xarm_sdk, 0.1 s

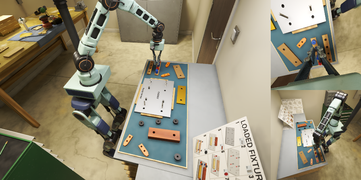R 422 331 115, 0 1 -100, -100 0 0, 10. Base. Camera 549 -608 786, -23 66 -72, 96 25 -8
arm.set_servo_cartesian([422.4, 331.5, 115.3, 179.9, 0.4, -90.0])
arm.set_gripper_position(64)
base.move(0.0, 0.0, 0.0)

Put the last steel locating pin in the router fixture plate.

arm.set_servo_cartesian([445.6, 279.1, 115.3, 180.0, 0.1, -90.0])
arm.set_gripper_position(0)
base.move(0.0, 0.1, 0.0)
